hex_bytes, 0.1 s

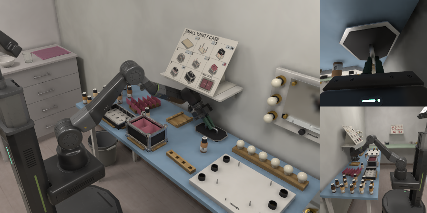R 284 869 1283, 53 70 -47, 73 -9 68, 10. Base. Camera 908, 0 50 87, 100 0 0

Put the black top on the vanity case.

7E87F67E1800800800FFF800800800
